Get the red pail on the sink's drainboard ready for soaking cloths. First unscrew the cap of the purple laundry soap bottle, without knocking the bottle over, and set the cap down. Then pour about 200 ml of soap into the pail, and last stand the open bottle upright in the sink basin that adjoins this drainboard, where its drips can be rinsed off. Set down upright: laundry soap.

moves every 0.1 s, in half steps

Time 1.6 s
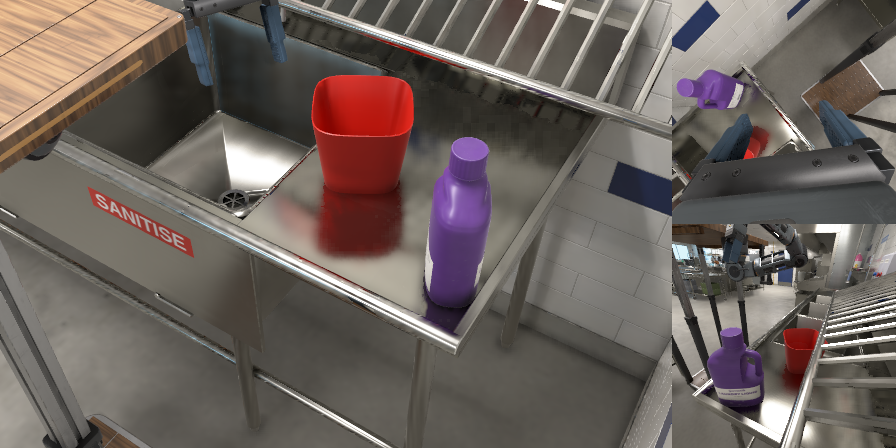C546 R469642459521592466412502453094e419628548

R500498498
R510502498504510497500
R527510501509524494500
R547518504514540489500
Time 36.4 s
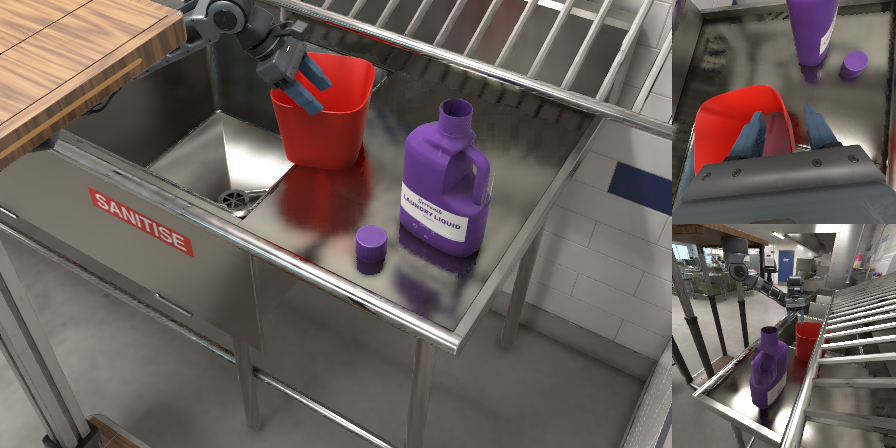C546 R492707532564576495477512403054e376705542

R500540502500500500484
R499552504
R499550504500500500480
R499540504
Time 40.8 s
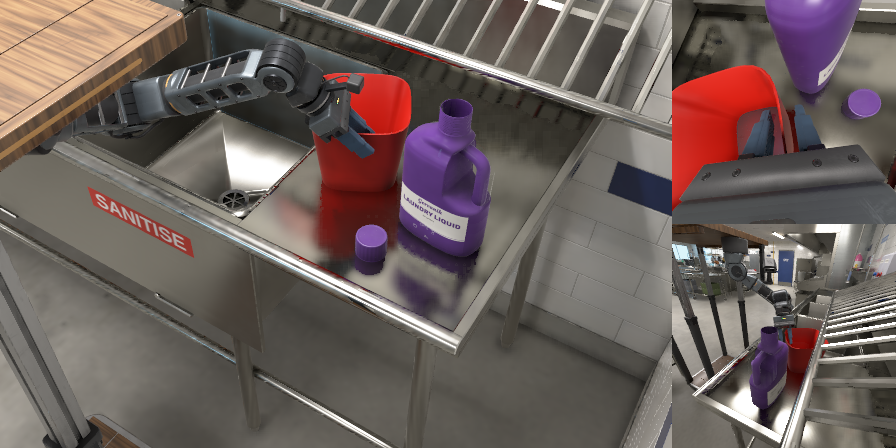C546 R513721517565576505493512401031e397713536

hold
hold
R499476496
R499448492
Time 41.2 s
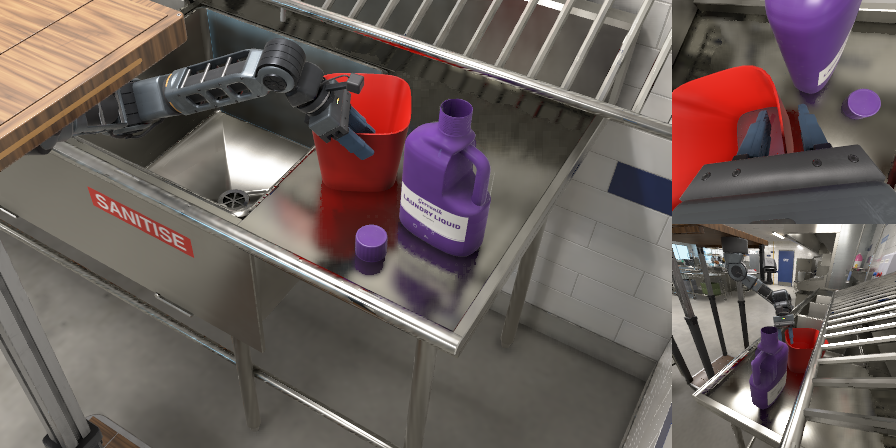C546 R513721517565576505493512401040e398713537

R505422481503502504500
R513406473504506509503
R527402460505514517500
R540408452507520525504e613390520
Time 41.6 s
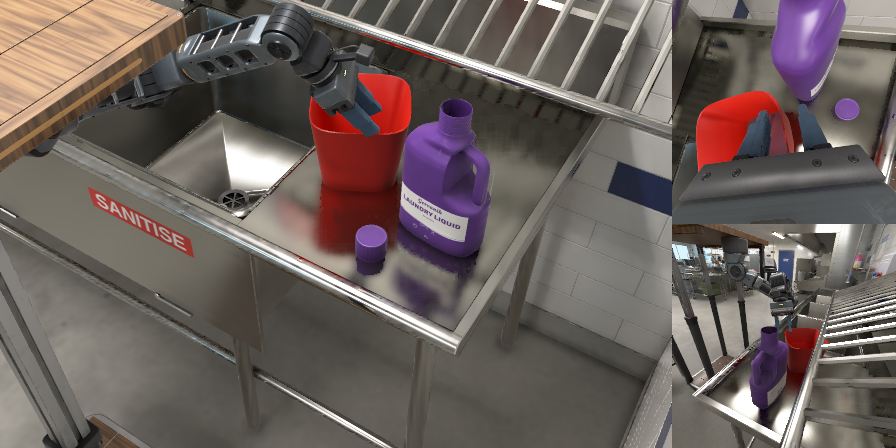C546 R516703512560580504487514402040e410697543

R551418444510524531500
R552422442510526533506
R556424439510528535500e616358479
R558432441510528535500e609346464
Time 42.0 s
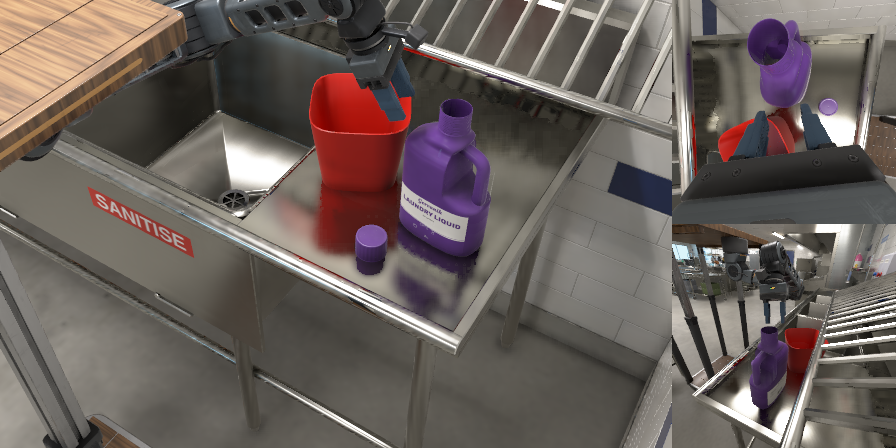C546 R525689502542591500469515406046e436671542

R567446443511528537500
R575462444511530539505
R581480445511530537500e607382397
R582494450510530535500e599388383
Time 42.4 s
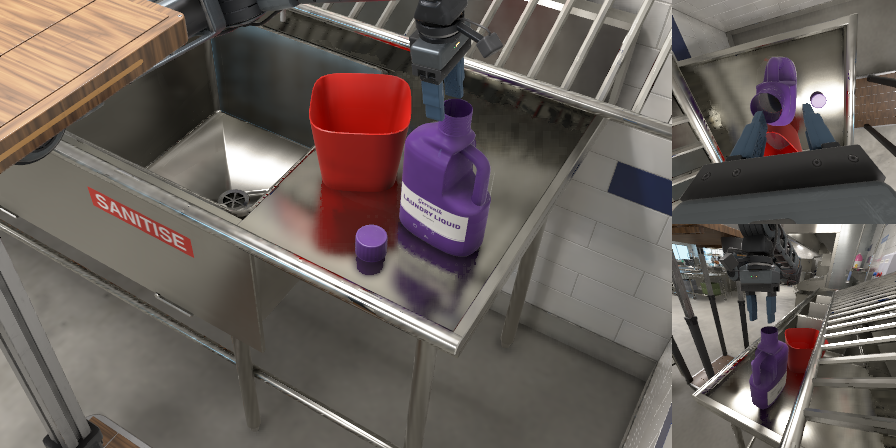C546 R543680489511599502443508418051e460645526

R577510464510524531500
R568540469509522525500
R546568486509514519500
R522588500511506514500
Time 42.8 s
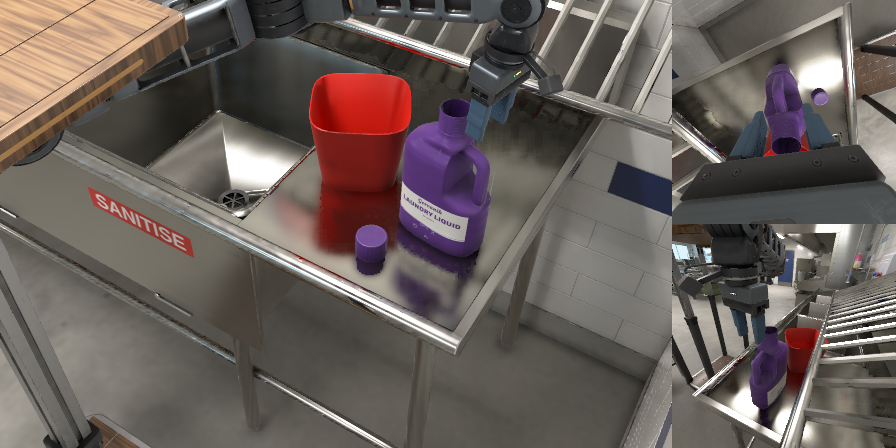C546 R556685483493600506431500428051e476640502

R505588507512500510500
R499574504512500508500
R496544501509500504500
hold
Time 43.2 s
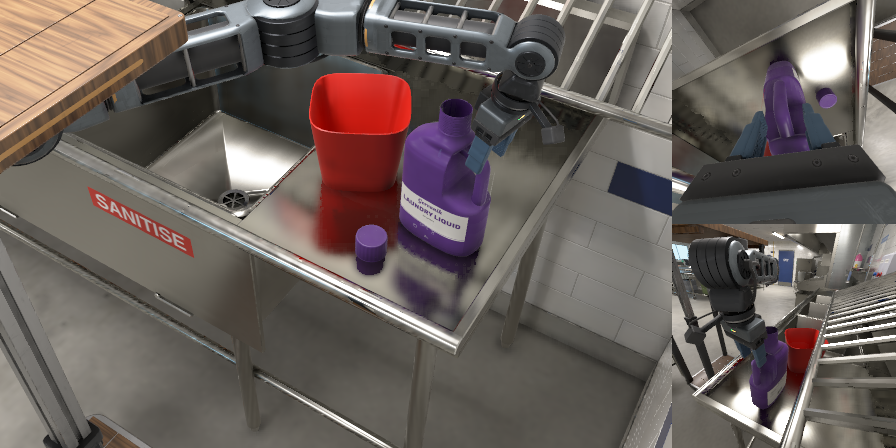C546 R558703483484598514430499429051e480647496

hold
hold
R498498500
hold
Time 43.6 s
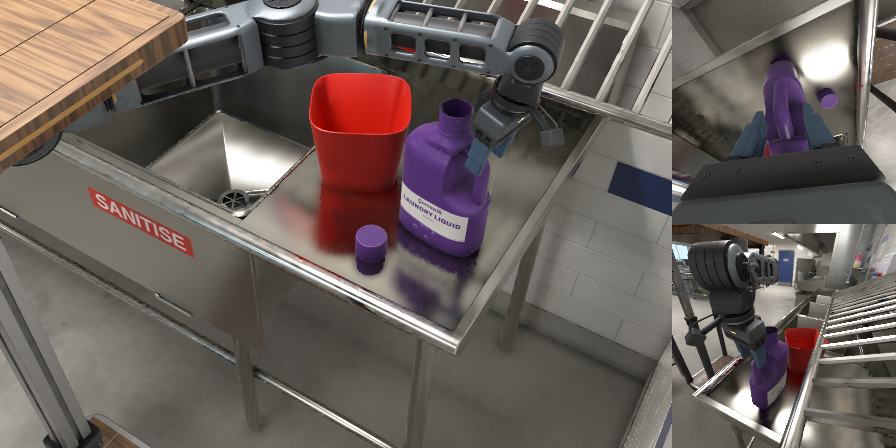C546 R558703483485598515430500429051e480647497

R501492496502502500500
R511476484510512500500
R518464474523524502497
R512468467533532504500
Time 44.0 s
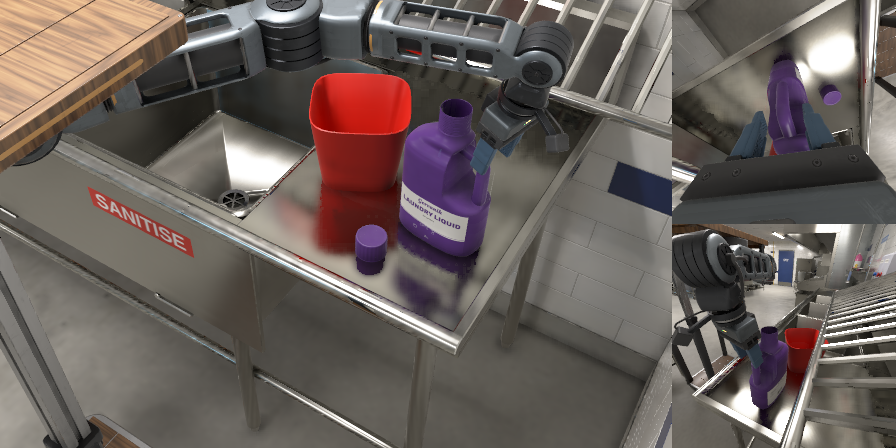C546 R561700481486596523424504435051e482645490

R503482469540538505500
R493498471541542503500e506480477
R485508474541542503496e500474488
R480514477541542505500
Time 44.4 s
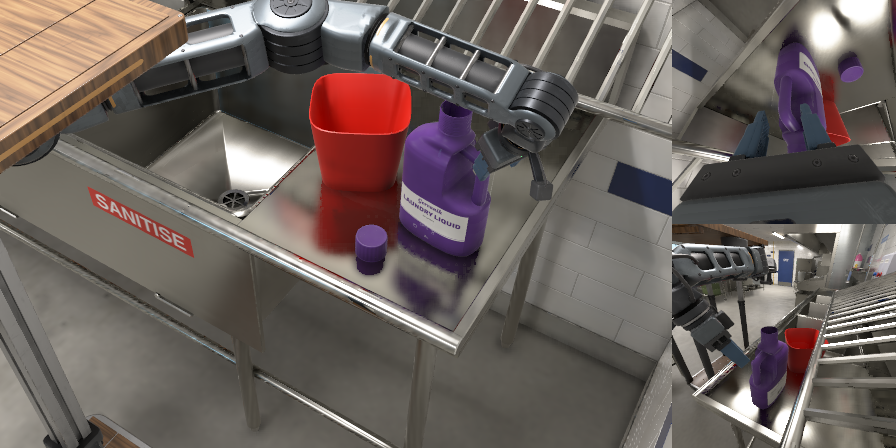C546 R560699475494585553409517463045e484640484

R480514477540542505500
R482516479540542505500
R481516485541540505496
R480522491541540505500
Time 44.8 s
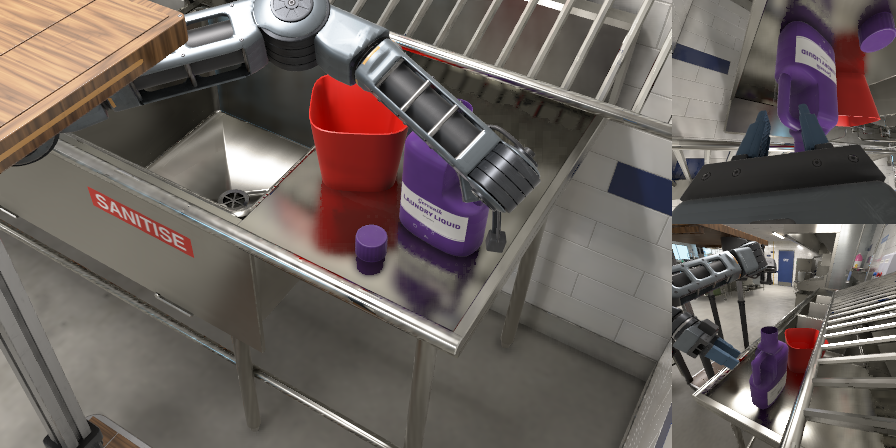C546 R557704471511566575402518498041e484638482

R481524497541540505500
R482526501541542505500
R482526503540542505497
R490526510539540503500
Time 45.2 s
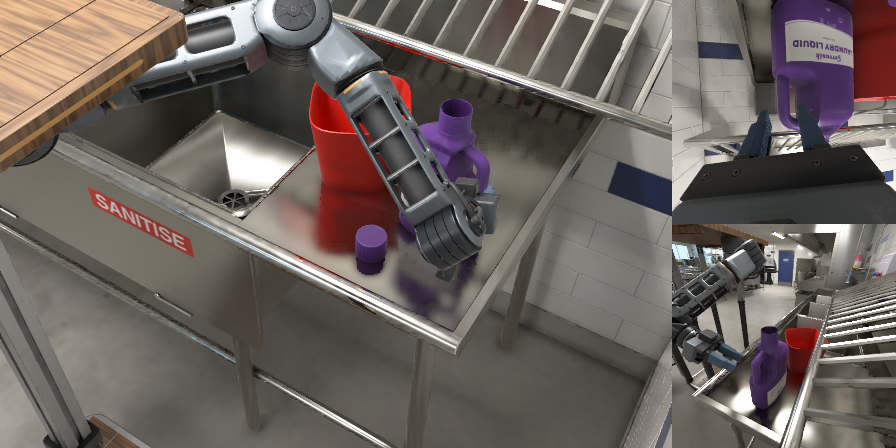C546 R553710471534543584406510533038e484638481

R499522518535534504500
R511516528525524504500
R516508532514514501500
R512502520
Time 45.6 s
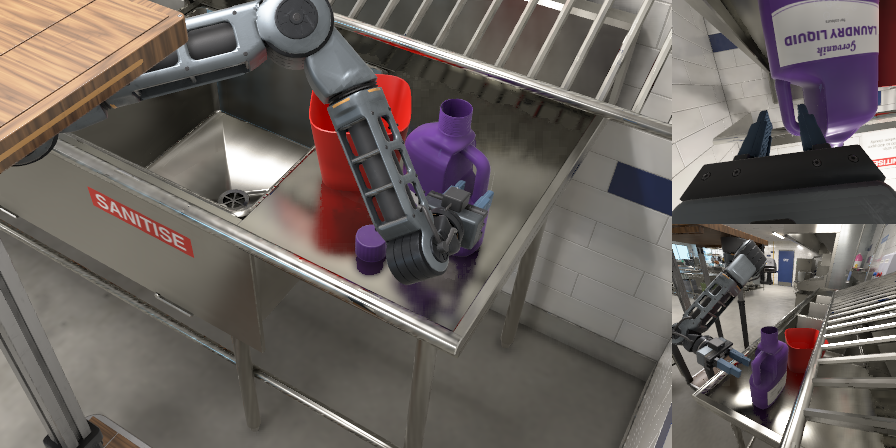C546 R555714476549528583414500551038e484638481

R503498506
R498496498
hold
hold
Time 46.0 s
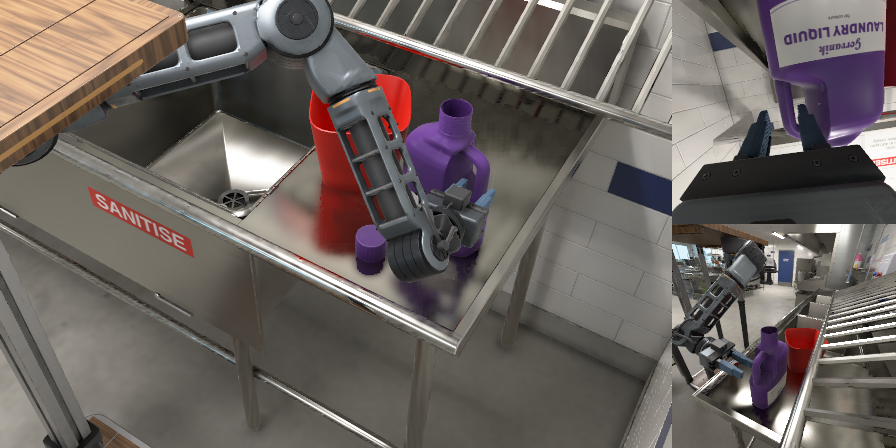C546 R556714477550527583414500551038e484639482

hold
hold
hold
R496496501
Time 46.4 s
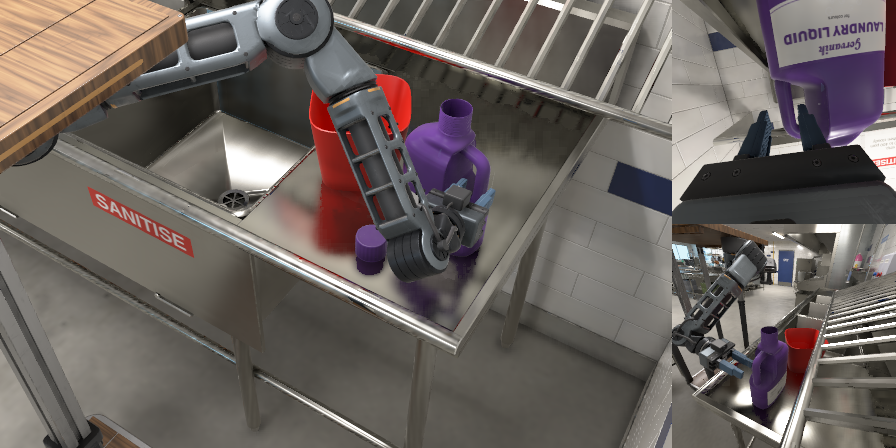C546 R556714477549527583414500551038e484639482

hold
hold
hold
R502502514500504500503
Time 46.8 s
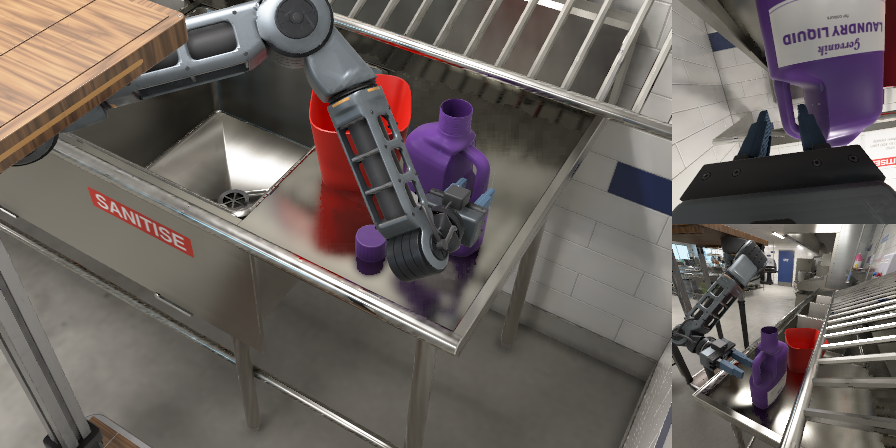C546 R555714477549527582414500551038e484638482

R509510529500506500500
R515512540500506500500
R519510537
R518506531
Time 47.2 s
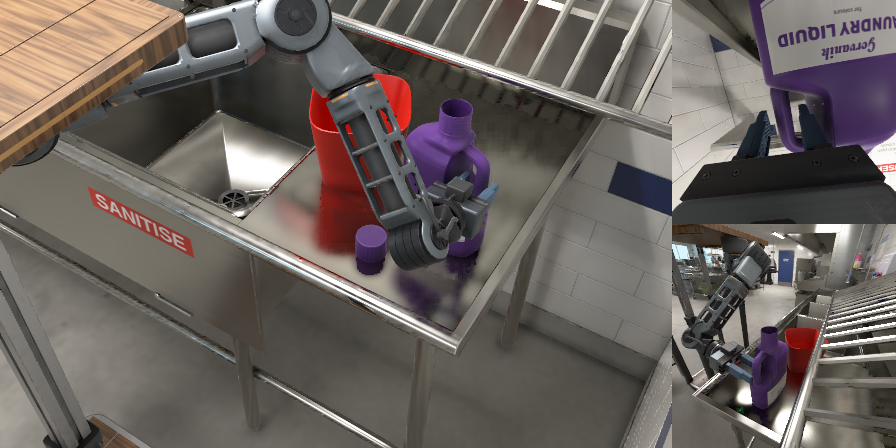C546 R559717484552528581416500554041e483639486

R514504522
R506500511
R501496504
hold
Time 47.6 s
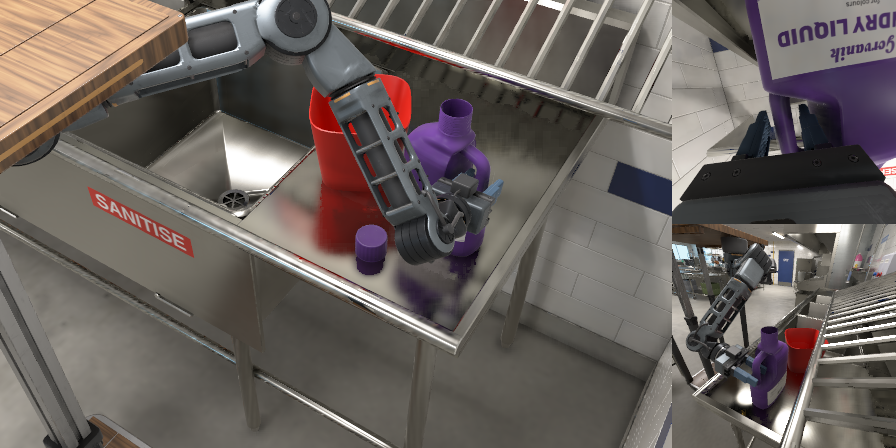C546 R561718487552528581416500554041e483640487

R498494500500500500460
hold
hold
hold
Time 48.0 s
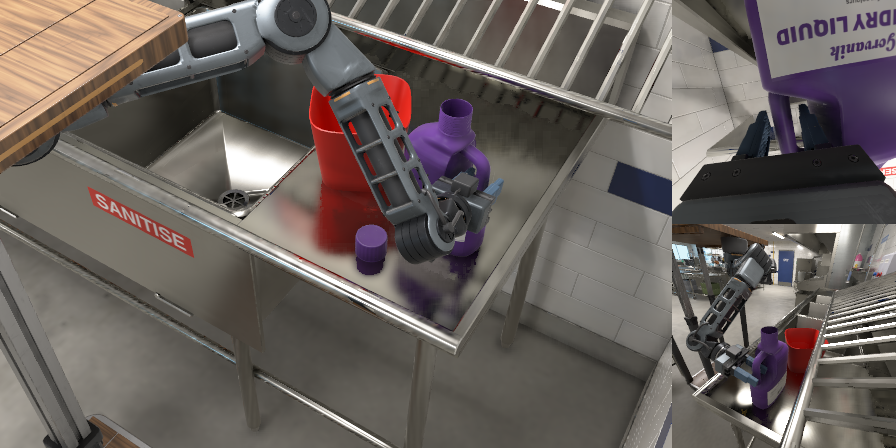C546 R561718488552528581416500554038e483640487

hold
hold
hold
hold
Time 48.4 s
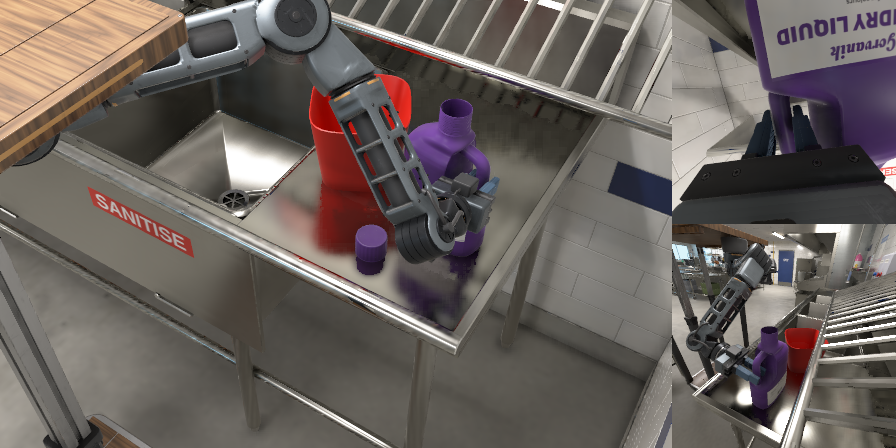C546 R561718488552528581416500555026e483640487

hold
hold
hold
R500470498497498496500
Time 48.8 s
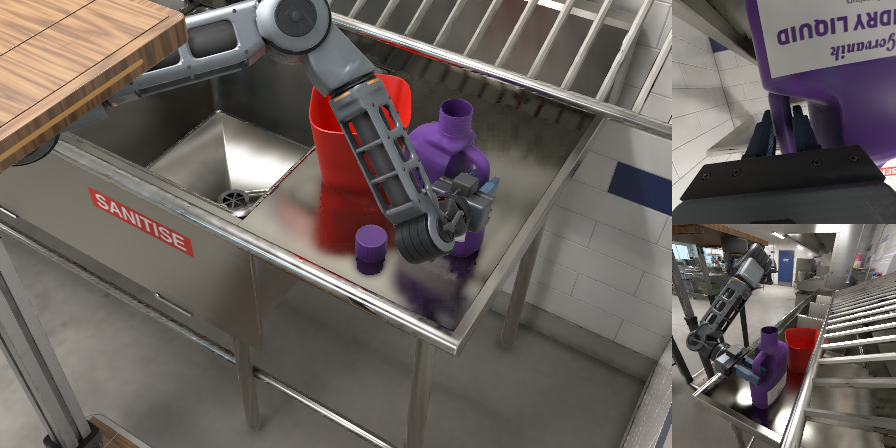C546 R561718488552528581416500555026e483640487

R502444500492496491500
R502426502485494482500
R499432506482494479500
R496436511480494477500
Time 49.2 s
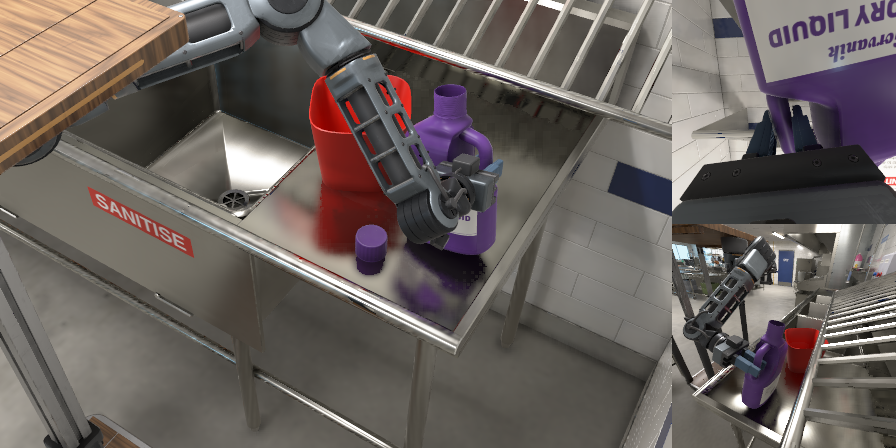C546 R561708488553531579415517550024e480634492

R494442513479494475500
R493448516479496475500
R491454518480496477500
R489452520479496475500
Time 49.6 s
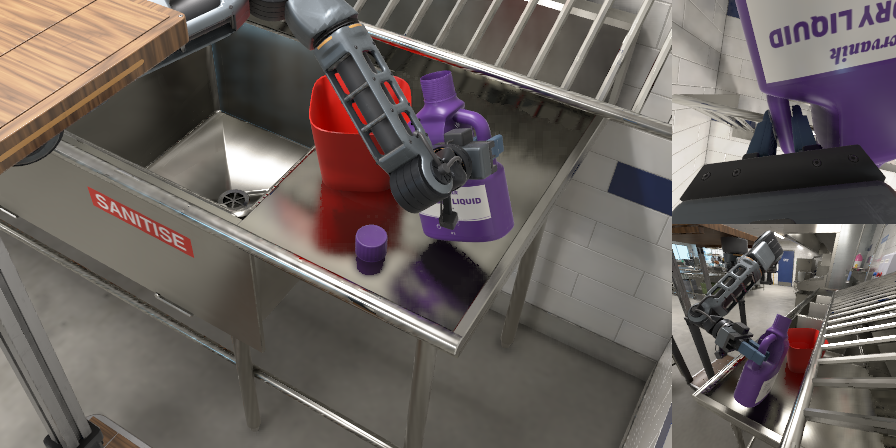C546 R561699491557534575420542542024e475628500

R486454523479496475500
R484452525477496474500
R481450528477496476500
R477450531479496473500
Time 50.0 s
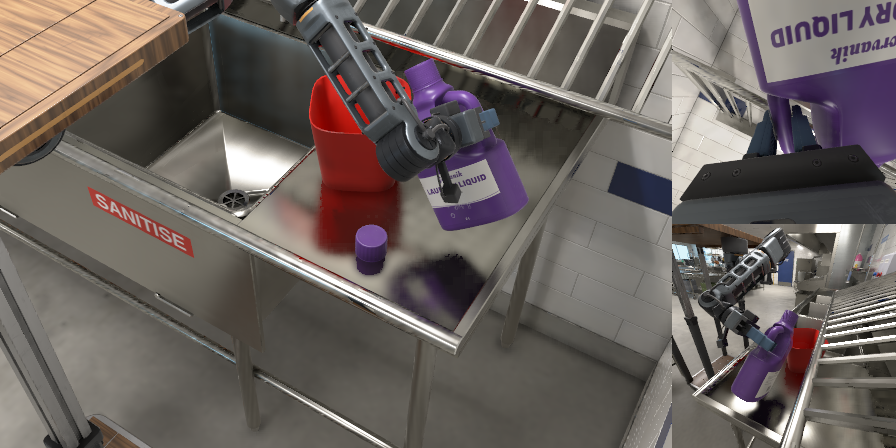C546 R558691497562534571429564530024e468624509

R475452533479496473500
R472454538479496471500
R469454540479494471500
R469458540479494471500
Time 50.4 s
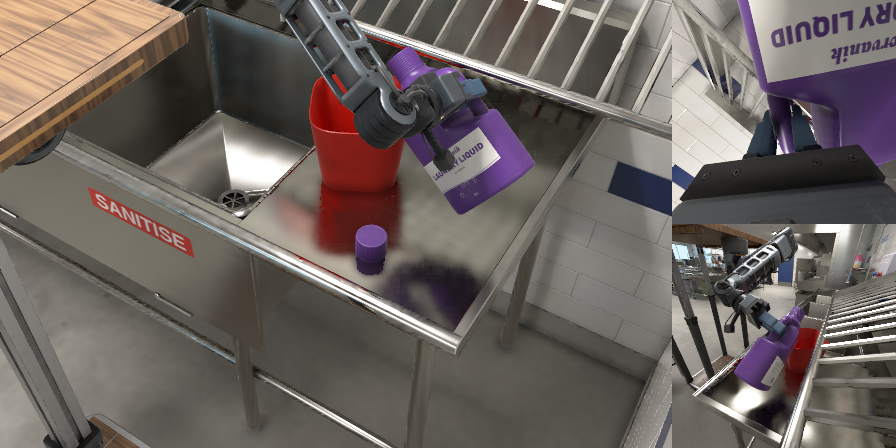C546 R553683505566532568444581517024e458621520

R470462536477496472500
R471466532478496469500
R474472527481496473500
R481478520484496479500
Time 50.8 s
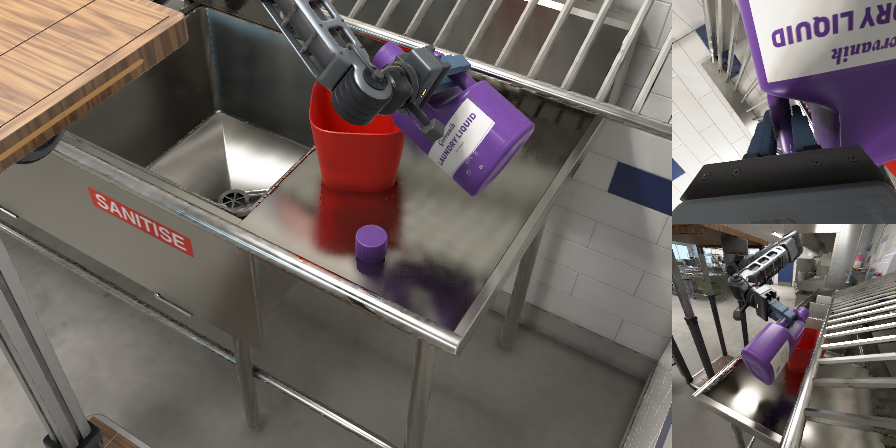C546 R548677512570528565462592502024e449621529

R486480513487498484500
R491484506
R496488501497500494500
R498492498
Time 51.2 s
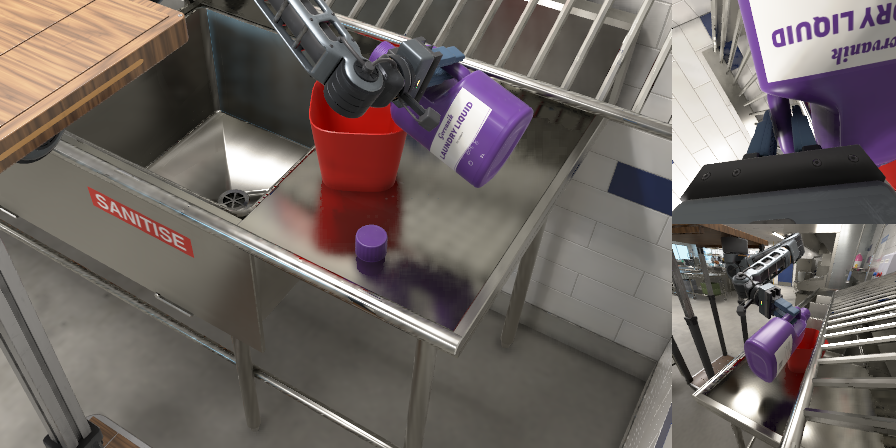C546 R546676514572526565467594498024e446622532

R498492498495500495500
hold
hold
hold
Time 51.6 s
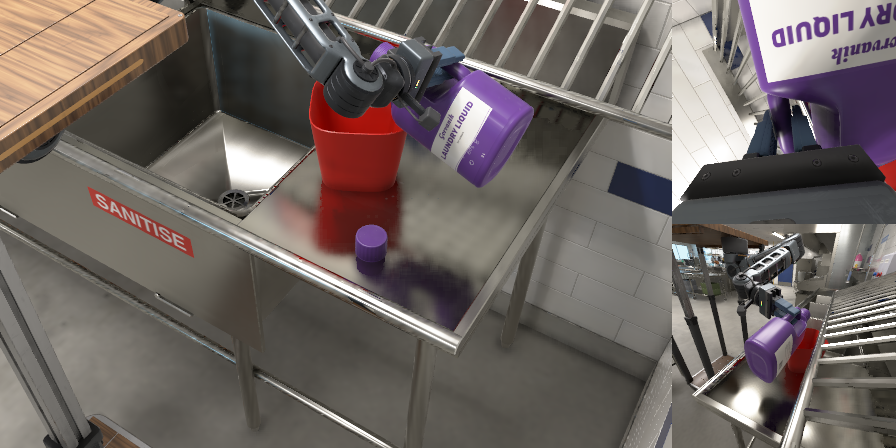C546 R546676514572526565468595497024e445622532

hold
hold
hold
hold
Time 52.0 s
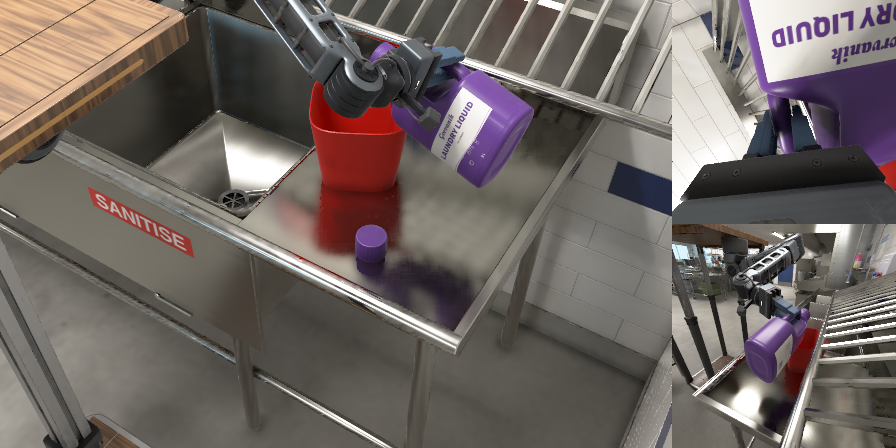C546 R546676514572526565468595497024e445622532

hold
hold
hold
R496488499493500493500
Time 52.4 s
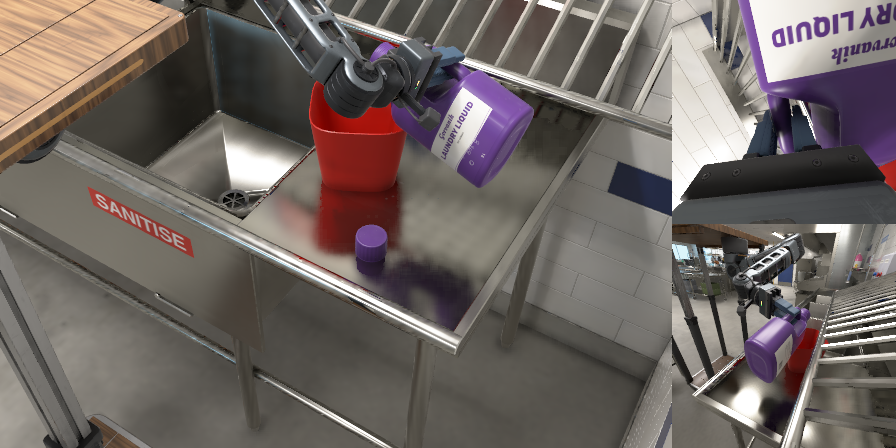C546 R546676514572526565468595497024e445622532

R494488499490500492500
R492486501490500490500
R492488501492500491500
R494488501495500493500
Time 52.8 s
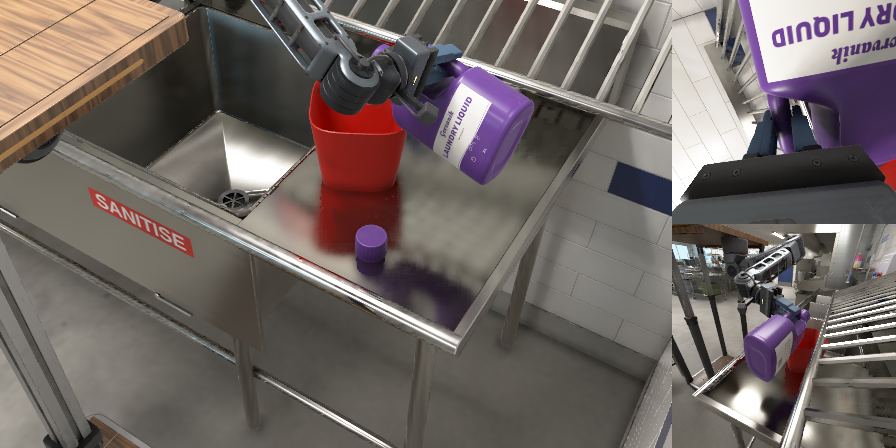C546 R546675514573526563473596492024e443623534

hold
hold
hold
hold
